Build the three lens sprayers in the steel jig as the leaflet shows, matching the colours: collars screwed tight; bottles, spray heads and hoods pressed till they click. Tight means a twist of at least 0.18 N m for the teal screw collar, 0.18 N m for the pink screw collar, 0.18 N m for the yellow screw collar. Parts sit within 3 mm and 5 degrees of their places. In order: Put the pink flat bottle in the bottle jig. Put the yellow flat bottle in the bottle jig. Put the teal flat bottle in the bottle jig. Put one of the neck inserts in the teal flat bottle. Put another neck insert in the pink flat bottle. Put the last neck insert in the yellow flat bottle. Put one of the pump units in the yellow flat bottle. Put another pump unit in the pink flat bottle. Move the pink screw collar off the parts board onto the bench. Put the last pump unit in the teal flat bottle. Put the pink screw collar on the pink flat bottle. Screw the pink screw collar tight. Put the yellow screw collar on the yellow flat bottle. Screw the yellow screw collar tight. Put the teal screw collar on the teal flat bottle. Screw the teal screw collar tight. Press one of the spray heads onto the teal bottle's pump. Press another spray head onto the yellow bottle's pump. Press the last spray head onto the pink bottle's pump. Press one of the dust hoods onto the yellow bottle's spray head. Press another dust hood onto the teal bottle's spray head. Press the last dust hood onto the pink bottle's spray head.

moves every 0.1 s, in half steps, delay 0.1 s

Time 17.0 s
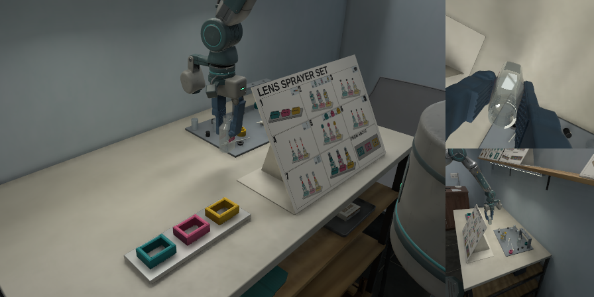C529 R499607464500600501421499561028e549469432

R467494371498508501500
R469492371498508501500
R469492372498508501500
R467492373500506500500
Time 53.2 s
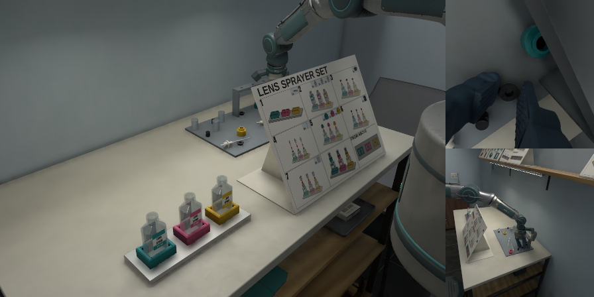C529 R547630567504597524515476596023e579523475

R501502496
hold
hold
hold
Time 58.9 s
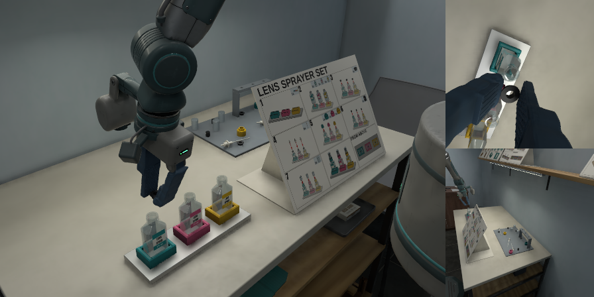C529 R468596381481597515425476562020e540459376

hold
hold
R496512501503500500500
R487528500
R486538499504500499500
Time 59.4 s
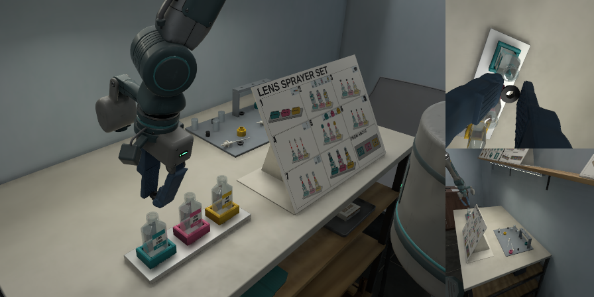C529 R468597382482597516425476561020e539459376

R492536499
R497530500
R501522502501500502500
R503516500
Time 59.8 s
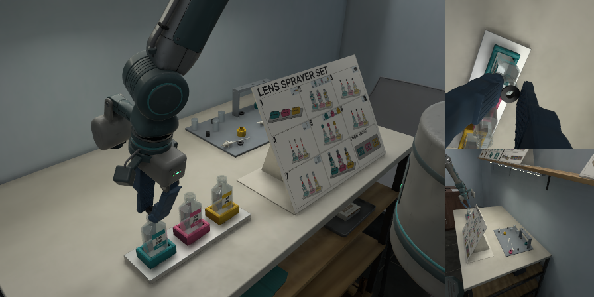C529 R465605382482597518425475561020e535466375

R504508499
R504504499
R504502502
hold
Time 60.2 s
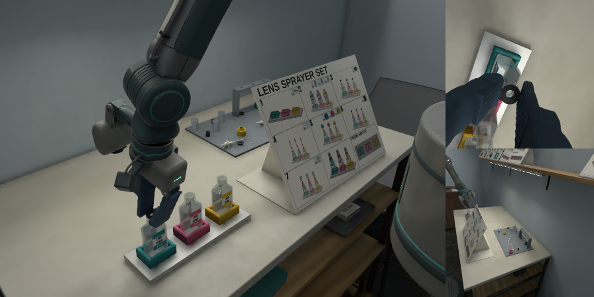C529 R465607381482597518425474561020e534468375

hold
R504500502500500500508
hold
hold
hold
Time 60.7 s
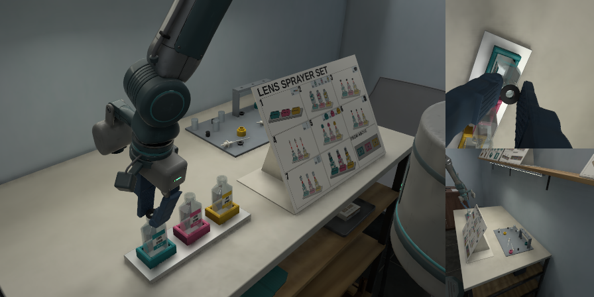C529 R465607382482597518425475561026e534468375

R503496500
R501496502
R501482504500498500500
R502460509
R508454535499488498497
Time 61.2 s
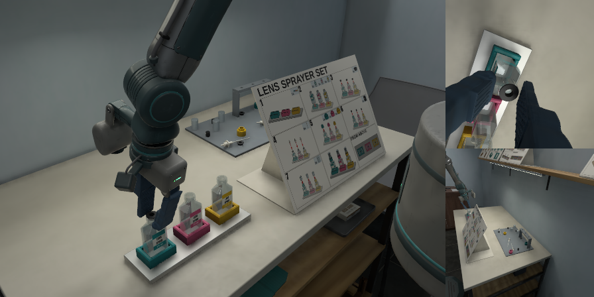C529 R465606382482597518425475561029e534468375

R519470575496476495500
R526494612495464494500
R528510624495460493500
R528516625496458493500
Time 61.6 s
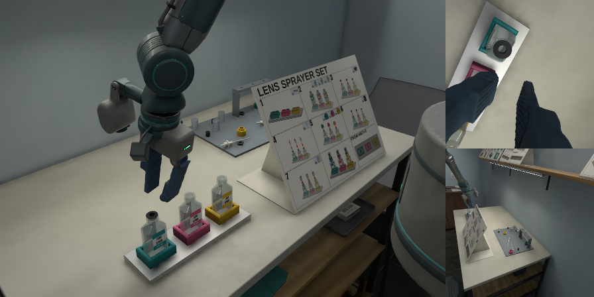C529 R468601395482597513416478549026e537462385

R529518624495458494500
R531518626494456496500
R535518625495456497500
R541518624495456497500
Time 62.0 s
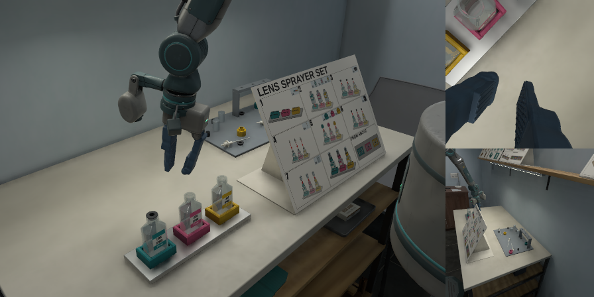C529 R473605420484599504404483524026e538465403

R547518620496456499500
R553518618496456498500
R560518615494456500500
R565518612494456502500
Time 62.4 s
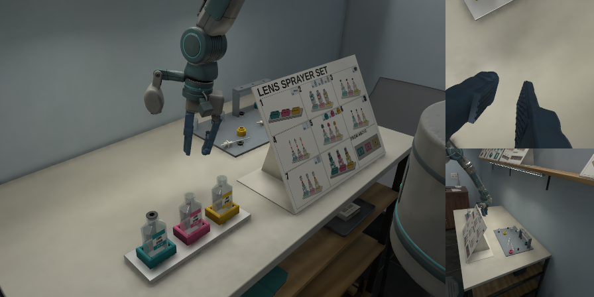C529 R481609445485599495401485494026e542469422

R570518611494456503500
R573518608495456503500
R575518606495458503500
R576518602494460504500
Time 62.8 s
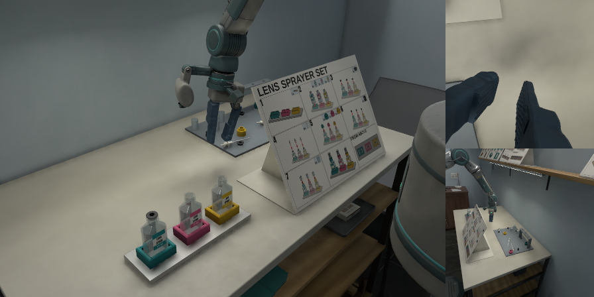C529 R494613468486598486408482466026e550475439

R574518600493460506500
R564514586494466506500
R546510564496474502500
R530506540499484502500
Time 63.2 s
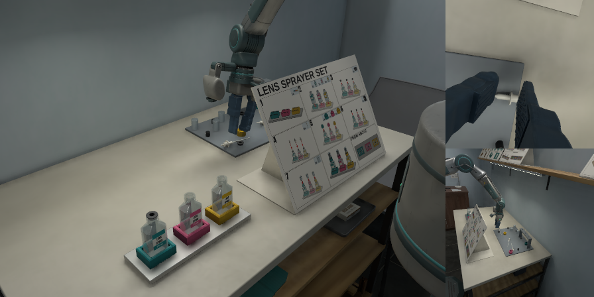C529 R509617488487597478421476443026e559484454

R516502521500490500500
R508500507
hold
R501498499
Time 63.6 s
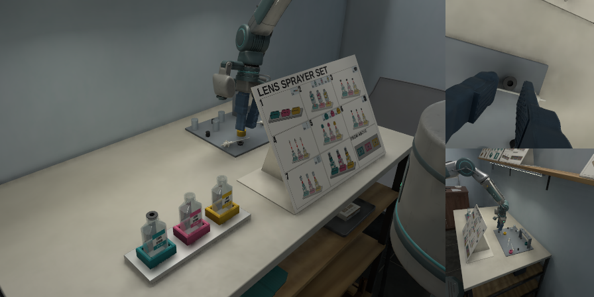C529 R513618494488596476427475437026e561487458

hold
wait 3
R498496496
hold
hold
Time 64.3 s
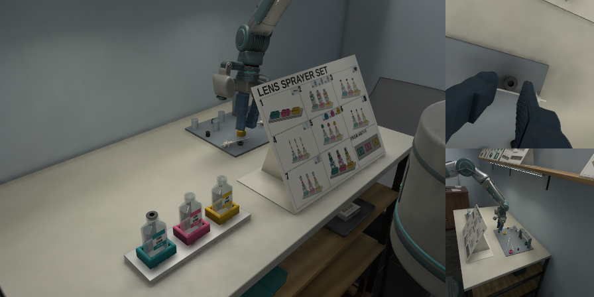C529 R513618494488596476426475437026e561487458

hold
R497518489
R493538481
R495550479
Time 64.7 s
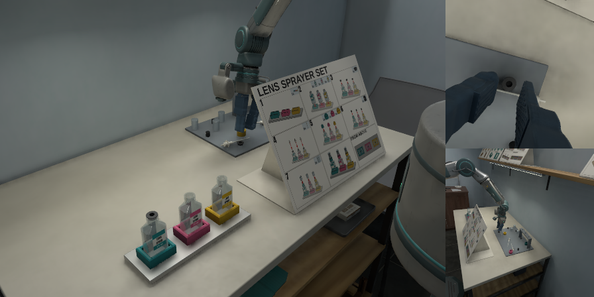C529 R512620493488596476426475437026e561488457

R498542485
R502532491
R504520496
R501508499
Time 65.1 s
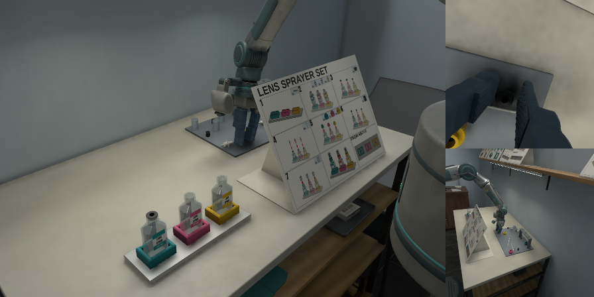C529 R512629491489596476426475437026e558494458

R501502499
hold
hold
R501498496500500500497
hold
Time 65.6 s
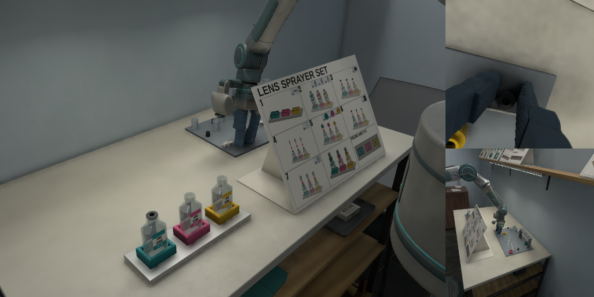C529 R512630491488596476426475437025e558495458

R500500497
R501502499
R501504499
hold
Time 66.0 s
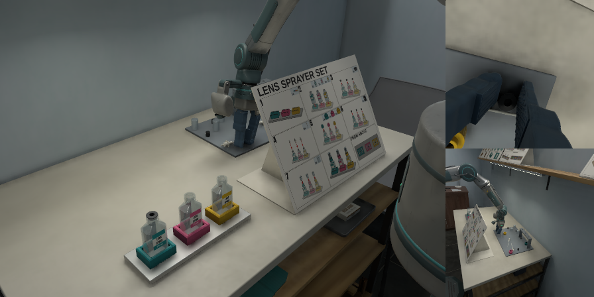C529 R512630491489596476426475437022e558495458

R501502499499500501497
hold
hold
hold
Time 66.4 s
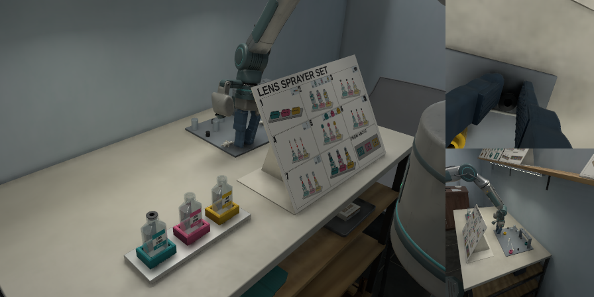C529 R512630491488596476426475437020e558496459

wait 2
R499480499
R497458497501498499500
R491432489501490499500
R482426473503480497500
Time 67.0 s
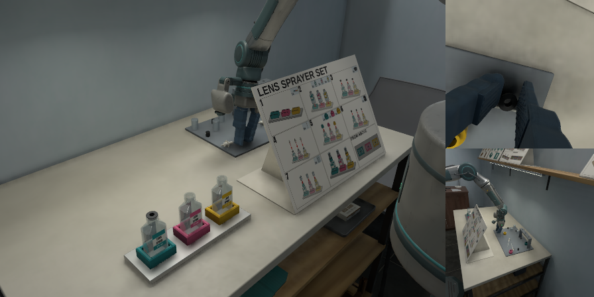C529 R511627491488596476427475437020e559493458

R463446437504472493500
R449474402509472489500
R441490382515496487500
R442486380521524491500
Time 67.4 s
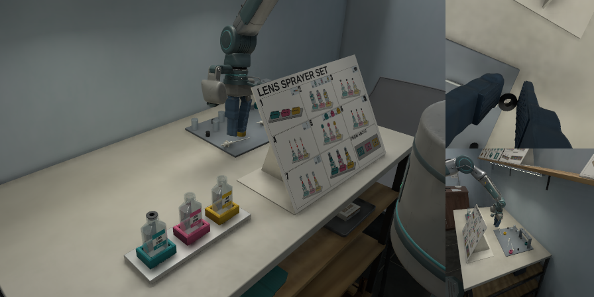C529 R505617480496597478437480425020e553484449

R448480380519538495500
R454474378511538500500
R460468376502528504500
R467464373492516507500
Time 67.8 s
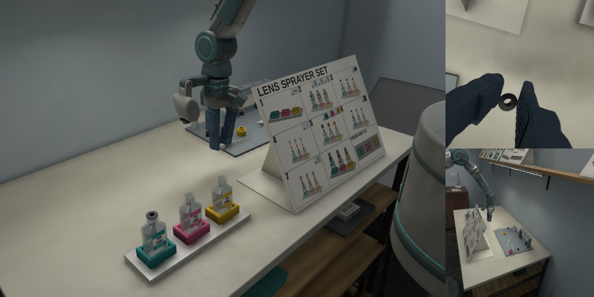C529 R494614455498600490422492437020e544474430

R472462373484506508500
R475460372481500509500
R477458372484494509500
R480454371487492508500
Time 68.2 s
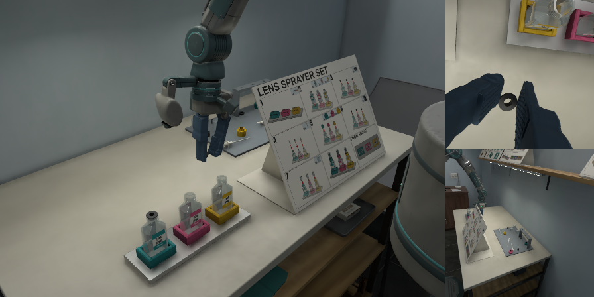C529 R487607430492598484419484444020e543466417

R484456375490490507500
R488458383492490507500
R491466407495490506500
R494474434496492505500
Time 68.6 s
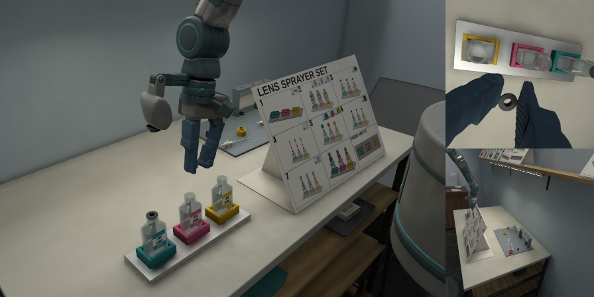C529 R484599404489597478423477440020e543458404

R498484462
R500490479
R501494493499498502500
hold
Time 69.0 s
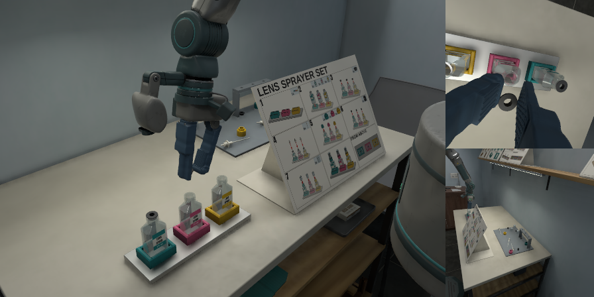C529 R482595395488596476425475438020e544456398

hold
hold
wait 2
R504498501
R506498502
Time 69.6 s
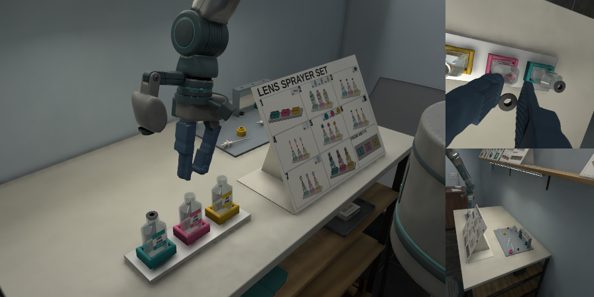C529 R482595394488596476426475437020e544455398

hold
hold
hold
R504512490
R504526480501500501500
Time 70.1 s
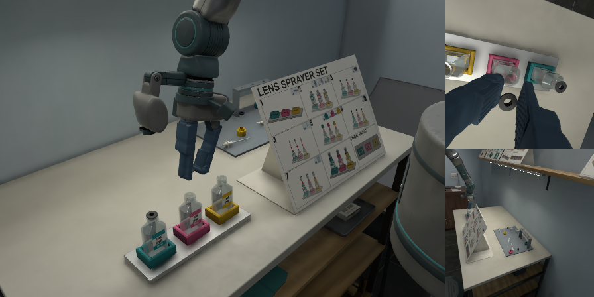C529 R483595395488596476426475438020e544455399

R506536478
R505534483
R505530491501500501500
R504524498
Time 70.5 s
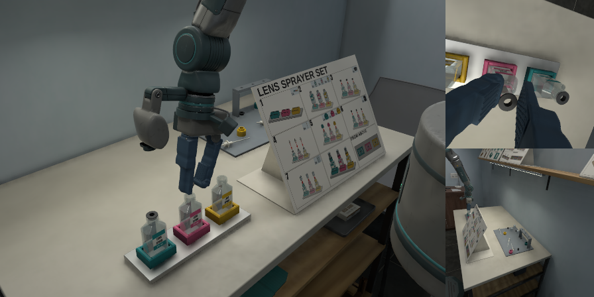C529 R483602391487596477426475437020e541459397

R503516500
R503510500
hold
hold
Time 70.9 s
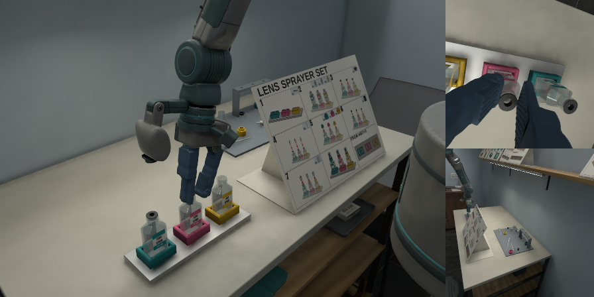C529 R483606391487596477426475437020e539462397

R503498500499500501509
hold
hold
hold
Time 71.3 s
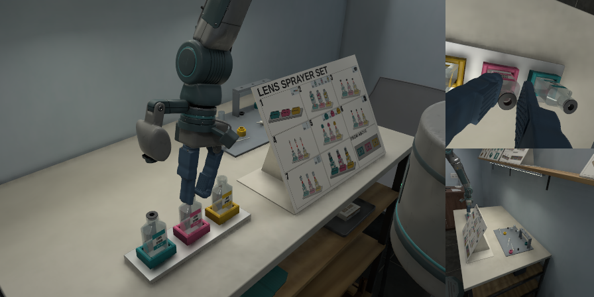C529 R483606391486596477426474437028e539462397

hold
R501496499
R500490500
R500472503
R502456515499502499500
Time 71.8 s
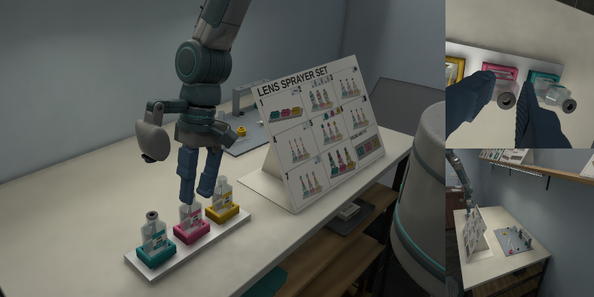C529 R483606391486596477426474437029e539462397

R510460555497504495500
R516480594492508491500
R519502622491510489500
R519514628490510487500
